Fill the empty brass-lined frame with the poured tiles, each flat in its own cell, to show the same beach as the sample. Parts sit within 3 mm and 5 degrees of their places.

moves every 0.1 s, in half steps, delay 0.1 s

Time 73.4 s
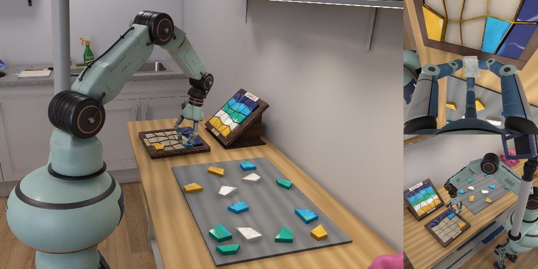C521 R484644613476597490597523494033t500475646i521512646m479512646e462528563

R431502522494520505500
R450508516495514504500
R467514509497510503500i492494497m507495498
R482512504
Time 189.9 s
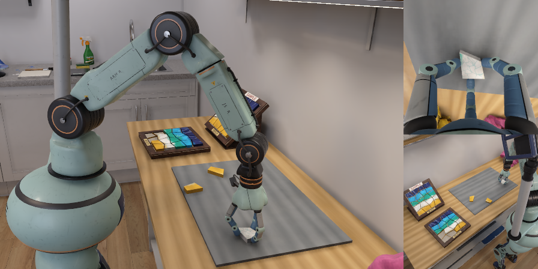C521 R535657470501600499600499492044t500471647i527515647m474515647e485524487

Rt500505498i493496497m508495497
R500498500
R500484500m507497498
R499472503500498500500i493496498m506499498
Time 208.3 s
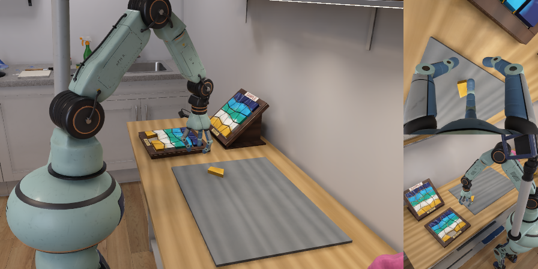C521 R500644588497600506593500537052t500466647i529517647m470517646e462514546

R565512426491488495500
R560518433492488497500
R549522447495490498500
R536522459495492498500
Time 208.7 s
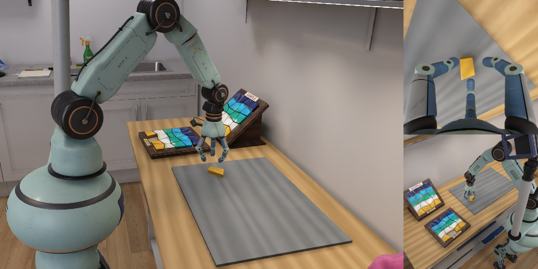C521 R514647572499600501589501545052t500466647i529517647m470517646e469516540

R525518473497494497500
R511510486
R504504494
hold
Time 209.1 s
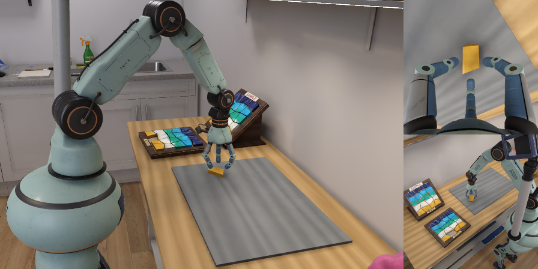C521 R518650567500600499588500548052t500466647i529517647m470517646e473519538

hold
hold
R500510500
R500520500
R500526500
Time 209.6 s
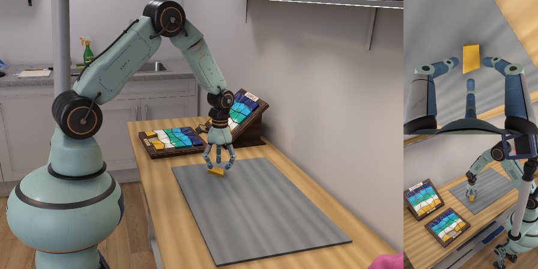C521 R518651567500600499588500548052t500466647i529517647m470517646e473519538

R500526500t500505500i495497500m504498500
R500518500
R500510500t500505500i495497500m504498500
Rt500505500i495497500m504497500
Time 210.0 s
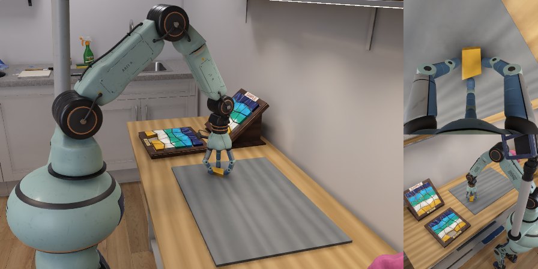C521 R518656567500600499588501548045t500470647i526515647m473516646e476522540

Rt500501500i499499500m504497500
Ri498499499m500499500
R500502500t500504498i494496497m504498498
Rt500507498i491495497m506497498
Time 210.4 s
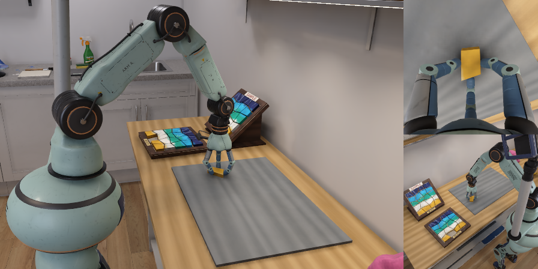C521 R518656567500600499588500548041t500471647i524515647m475514647e476522540

R500498500i492495497m506497498
R500486500
R498472501500498500500i495494498m505496498
R493464508502492499500
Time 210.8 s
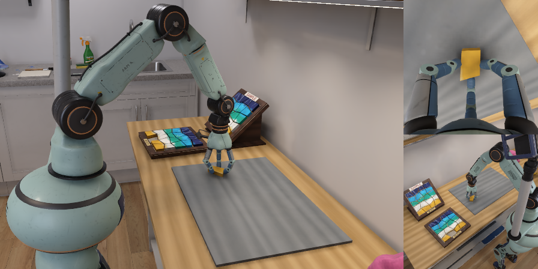C521 R518655567500600499588500548039t500472647i522515646m477514646e475522540

R483464516502484499500
R472466530502474499500
R460470542504462498500
R449478552503454497500
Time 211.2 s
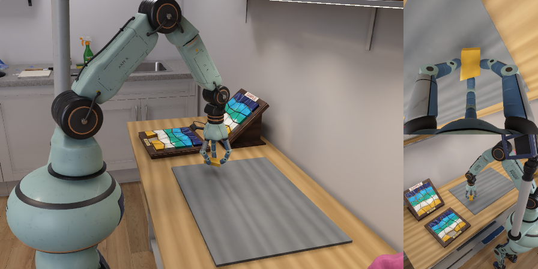C521 R514647572501600501579499561039t500472647i522514646m477514646e470516539

R443482559503448497500
R439490560503444497500
R439496560505444496500i496493498m503496499
R439502560505444496500
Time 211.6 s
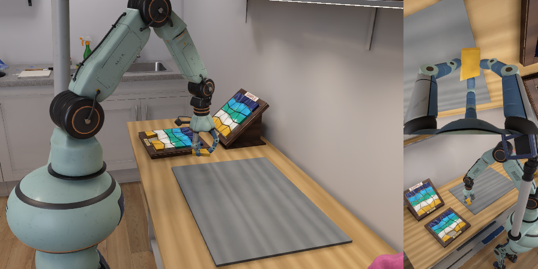C521 R501644585503600504548495587039t500472647i523514646m477514646e462513543

R440502562504444494500
R442500561504446494500
R441500559504446494500
R439500560503446492500
